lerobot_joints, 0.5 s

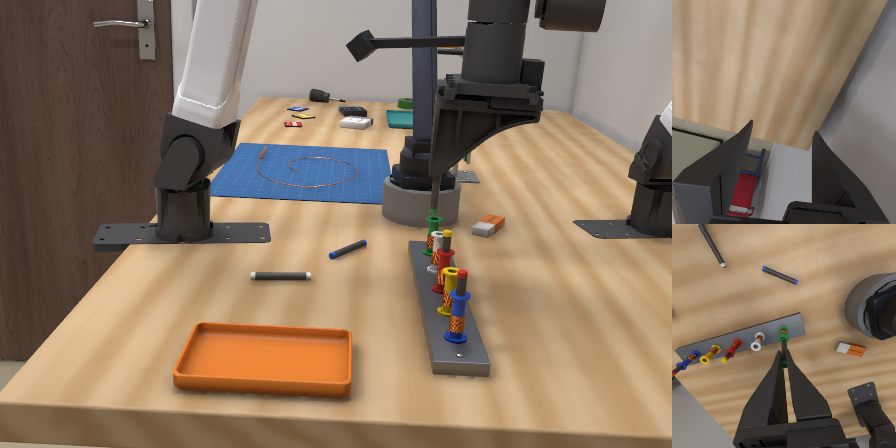R joints 69 13 93 75 90 -6, 164 -36 111, -1 -1 -100, -97 26 1, 7. L joints 0 25 73 81 89 -4, 400 296 125, 1 -3 -100, 8 100 -2, 75. Camera 842 -249 281, -93 15 -32, 15 99 4
{"right_j1.pos": 69.3, "right_j2.pos": 12.8, "right_j3.pos": 92.8, "right_j4.pos": 75.1, "right_j5.pos": 89.7, "right_j6.pos": -5.9, "right_grip.pos": 9, "left_j1.pos": 0.5, "left_j2.pos": 24.9, "left_j3.pos": 73.2, "left_j4.pos": 81.5, "left_j5.pos": 88.5, "left_j6.pos": -4.3, "left_grip.pos": 100}

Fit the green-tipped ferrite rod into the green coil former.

{"right_j1.pos": 69.3, "right_j2.pos": 14.8, "right_j3.pos": 92.3, "right_j4.pos": 74.8, "right_j5.pos": 89.7, "right_j6.pos": -7.5, "right_grip.pos": 0, "left_j1.pos": 0.5, "left_j2.pos": 24.9, "left_j3.pos": 73.2, "left_j4.pos": 81.5, "left_j5.pos": 88.5, "left_j6.pos": -4.3, "left_grip.pos": 100}
